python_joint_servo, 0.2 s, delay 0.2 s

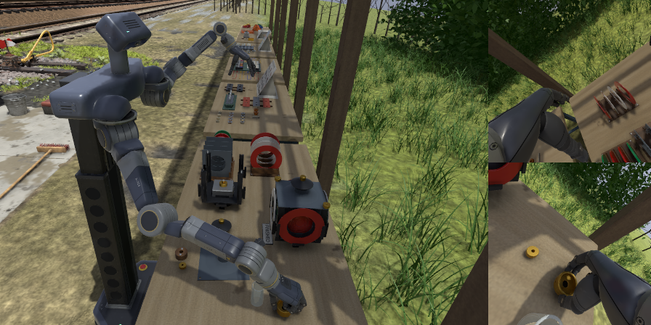R joints 45 54 -37 35 49 -50 -33, 628 -487 13, 1 0 -100, 100 0 1, 41, tips 15 17 124, 24 74 125, 7 73 125, -10 40 60, -21 40 54. L joints 82 101 -50 68 93 -94 -9, 446 517 463, 0 0 -100, -100 0 0, 96, tips 15 12 123, 21 -106 124, 4 -106 125, -13 -107 122, -28 -104 102. Torso joints 666. Base. Camera 480 -1100 841, 0 87 -48, 100 2 5
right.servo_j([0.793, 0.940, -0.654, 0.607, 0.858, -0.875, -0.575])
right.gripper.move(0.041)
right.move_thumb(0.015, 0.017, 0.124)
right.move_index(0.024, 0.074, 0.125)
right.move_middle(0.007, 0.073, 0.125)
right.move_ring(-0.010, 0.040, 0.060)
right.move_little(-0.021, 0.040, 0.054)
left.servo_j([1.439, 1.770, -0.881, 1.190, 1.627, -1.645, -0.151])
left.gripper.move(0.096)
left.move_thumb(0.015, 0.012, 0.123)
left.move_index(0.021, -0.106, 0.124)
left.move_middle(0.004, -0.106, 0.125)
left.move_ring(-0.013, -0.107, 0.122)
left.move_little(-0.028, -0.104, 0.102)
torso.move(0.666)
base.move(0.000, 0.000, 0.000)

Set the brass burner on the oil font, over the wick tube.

right.servo_j([0.812, 0.951, -0.658, 0.671, 0.835, -0.933, -0.531])
right.gripper.move(0.027)
right.move_thumb(0.017, 0.046, 0.117)
right.move_index(0.022, 0.058, 0.122)
right.move_middle(0.006, 0.060, 0.121)
right.move_ring(-0.011, 0.042, 0.056)
right.move_little(-0.021, 0.041, 0.052)
left.servo_j([1.440, 1.770, -0.880, 1.190, 1.628, -1.646, -0.151])
